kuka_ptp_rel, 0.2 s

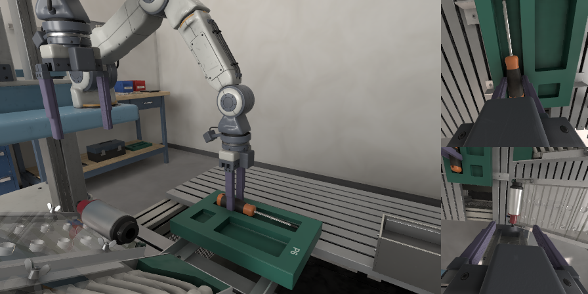R joints -30 12 120 0 48 30, 575 -14 288, 0 0 -100, 0 -100 0, 80. L joints 6 54 94 0 32 -5, 749 232 78, 0 0 -100, 0 -100 0, 32. Torso joints 734. Camera 1042 -245 384, -55 78 -29, 82 57 -1

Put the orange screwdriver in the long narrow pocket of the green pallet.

L: PTP_REL {A1 0.01, A2 0.16, A3 -0.16, A4 0.00, A5 0.08, A6 -0.01}
L: GRIP(50.2)
